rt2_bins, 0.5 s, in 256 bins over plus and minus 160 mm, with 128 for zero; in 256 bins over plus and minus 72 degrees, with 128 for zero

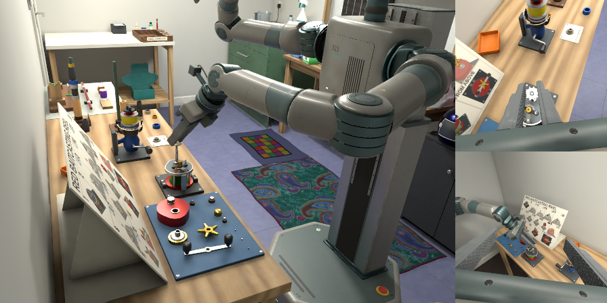R 458 -267 497, 62 66 -42, 65 -73 -20, 128. L 665 -40 137, 31 -54 -78, -87 -50 0, 22. Base. Camera 952 870 575, -40 -80 -45, -91 42 5

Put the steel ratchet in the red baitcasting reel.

0 128 128 128 128 128 128 0 128 127 123 128 128 130 217 128 128 128
